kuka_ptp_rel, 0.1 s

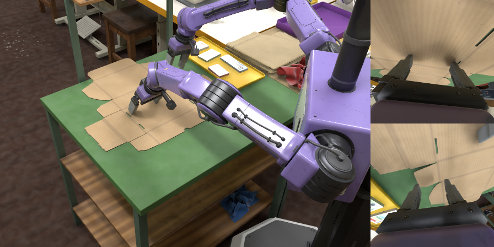R joints 130 53 39 92 -54 -69 83, 588 -351 68, 27 2 -96, 57 81 17, 60. L joints 107 -19 42 47 -35 -46 31, 641 -148 20, 40 -28 -88, 57 82 0, 94. Torso joints 594. Base. Camera 226 894 884, 18 -74 -65, -96 -26 3

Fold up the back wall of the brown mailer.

R: PTP_REL {A1 -0.48, A2 4.07, A3 0.11, A4 1.46, A5 -1.16, A6 3.92, A7 -3.12}
L: GRIP(94.0)
